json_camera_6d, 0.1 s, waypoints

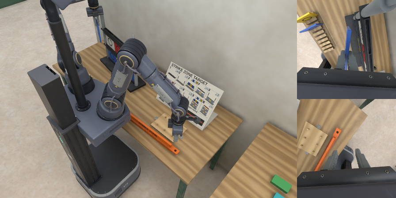R 138 183 1134, 0 68 73, -9 73 -68, 46. L -374 -547 1624, 0 68 73, 95 -22 20, 7. Base. Camera 1227, -1 -68 -73
{"right": {"position": [0.138, 0.183, 1.134], "rotation": [0.996, 0.067, -0.059, -0.089, 0.732, -0.676], "gripper": 0.046}, "left": {"position": [-0.374, -0.547, 1.624], "rotation": [-0.298, -0.697, 0.653, 0.955, -0.218, 0.202], "gripper": 0.007}, "base": [0.000, 0.000, 0.000]}

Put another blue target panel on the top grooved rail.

{"right": {"position": [0.139, 0.184, 1.134], "rotation": [0.996, 0.067, -0.058, -0.089, 0.732, -0.675], "gripper": 0.046}, "left": {"position": [-0.330, -0.600, 1.614], "rotation": [-0.548, -0.614, 0.568, 0.836, -0.403, 0.372], "gripper": 0.000}, "base": [0.000, 0.000, 0.000]}
